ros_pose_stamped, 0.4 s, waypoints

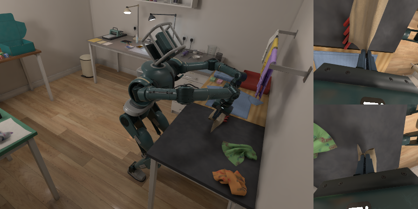R 476 -23 901, -25 6 -97, -97 1 25, 3. L 476 219 900, -25 -5 -97, -97 1 25, 5. Base. Camera 576 -1010 1592, -39 73 -57, 86 50 6
right_pose: {position: {x: 0.4757, y: -0.0229, z: 0.9012}, orientation: {x: 0.696, y: -0.706, z: -0.112, w: 0.067}}
right_gripper: {position: 0.0031}
left_pose: {position: {x: 0.4756, y: 0.2187, z: 0.9000}, orientation: {x: 0.699, y: -0.703, z: -0.073, w: 0.106}}
left_gripper: {position: 0.0051}
base: {forward: 0.0000, left: 0.0000, turn_left: 0.000}

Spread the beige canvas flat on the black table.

right_pose: {position: {x: 0.4741, y: -0.0233, z: 0.9051}, orientation: {x: 0.697, y: -0.706, z: -0.104, w: 0.062}}
right_gripper: {position: 0.0000}
left_pose: {position: {x: 0.4737, y: 0.2184, z: 0.9039}, orientation: {x: 0.700, y: -0.703, z: -0.070, w: 0.102}}
left_gripper: {position: 0.0039}
base: {forward: -0.0001, left: 0.0000, turn_left: 0.000}
